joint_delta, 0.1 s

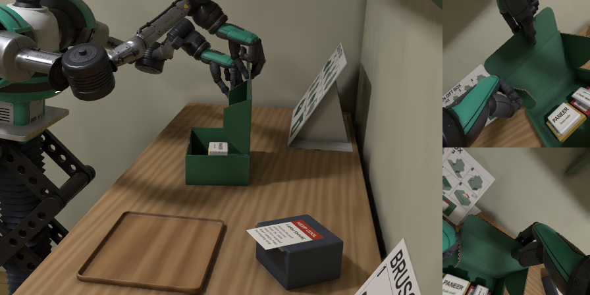R joints 87 22 -61 86 43 -85 47, 624 -29 263, 18 1 -98, 98 11 18, 0, tips 13 41 124, 21 52 124, 1 53 124, -10 44 56, -22 41 51. L joints 64 39 -53 114 31 -79 54, 564 88 179, 27 -8 -96, -96 9 -27, 0, tips 16 -44 123, 21 -51 126, 7 -46 123, -10 -42 59, -22 -41 53. Torso joints 268. Base. Camera 769 -1414 533, -14 94 -32, 99 16 2

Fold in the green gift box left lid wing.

R493498495496498505502500t506530485i499486494m504486492r500500500l500500500 L489456440508299490593500t504472485i499517493m498510493r499499498l500499498 B500500500
